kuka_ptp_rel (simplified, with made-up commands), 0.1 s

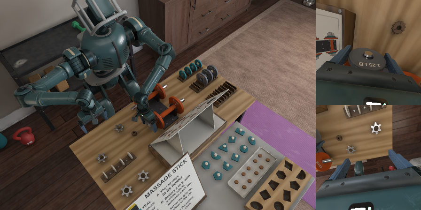R joints 122 70 -108 112 -75 99 -139, 390 -336 247, -2 0 -100, 0 -100 0, 110. L joints 97 -4 -112 76 87 -67 -8, 497 -82 76, 26 0 -97, -97 0 -26, 95. Torso joints 353. Base. Camera 1085 -508 1216, -46 39 -79, 67 74 -3

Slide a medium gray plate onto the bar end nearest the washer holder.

L: PTP_REL {A1 0.24, A2 1.76, A3 -0.18, A4 1.83, A5 -0.47, A6 0.26, A7 0.14}
L: GRIP(85.0)
